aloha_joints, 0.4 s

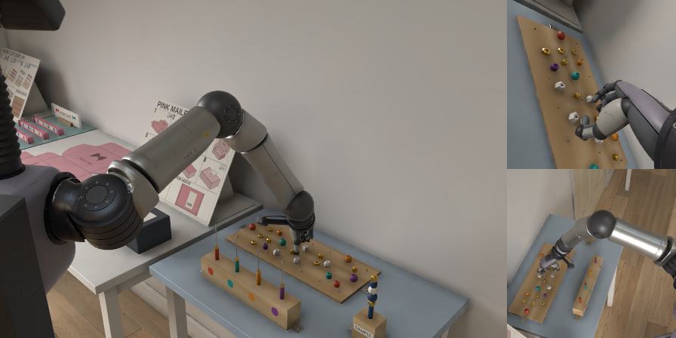R joints 119 27 -30 88 -77 31 58, 487 -444 37, 0 0 -100, 100 -10 0, 18, tips 13 18 90, 14 61 91, 5 37 62, -8 34 55. Torso joints 786. Base. Camera -625 -527 764, 90 16 -41, 17 -99 -1
[2.085, 0.465, -0.532, 1.540, -1.352, 0.545, 1.013, 0.23, 0.013, 0.018, 0.090, 0.014, 0.061, 0.091, 0.005, 0.037, 0.062, -0.008, 0.034, 0.055, 0.786, 0.000, 0.000, 0.000]

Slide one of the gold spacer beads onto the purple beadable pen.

[1.929, 0.305, -0.444, 1.261, -1.585, 0.581, 1.325, 0.22, 0.013, 0.019, 0.090, 0.014, 0.061, 0.092, 0.005, 0.037, 0.063, -0.008, 0.034, 0.056, 0.786, 0.000, 0.000, 0.000]
